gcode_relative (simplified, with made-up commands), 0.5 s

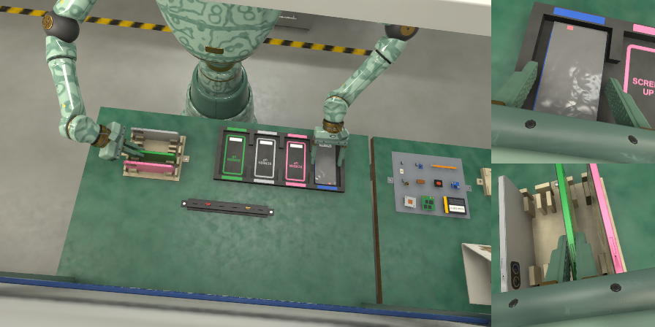R 475 -198 72, -2 70 -71, 100 4 0, 8. L 397 435 29, 68 8 -73, 4 -100 -7, 84. Base. Camera 862 115 1131, -35 3 -94, -12 99 8

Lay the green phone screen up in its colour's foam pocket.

T1 G91 G1 X0.0 Y0.0 Z0.0 A0.0 B0.0 C0.0 S0.3
T2 G91 G1 X-0.4 Y6.4 Z3.7 A3.1 B0.1 C0.0 S84.2
